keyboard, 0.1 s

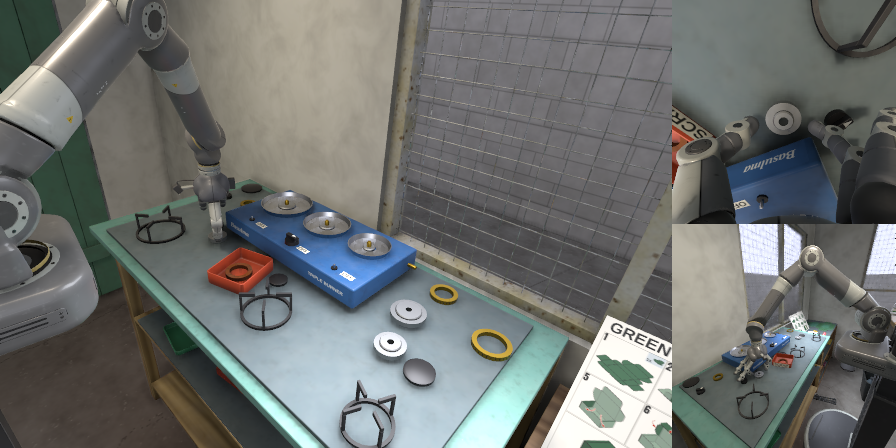R -333 594 1039, 0 100 1, -33 -1 94, 67, tips 0 -46 176, 30 122 160, 0 44 178, -30 125 157. Base. Camera 1515, 2 48 88, 100 -5 0

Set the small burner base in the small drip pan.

> f6 s1 x8 thumb 0 -4 1 middle 0 7 1 ring 0 1 -2
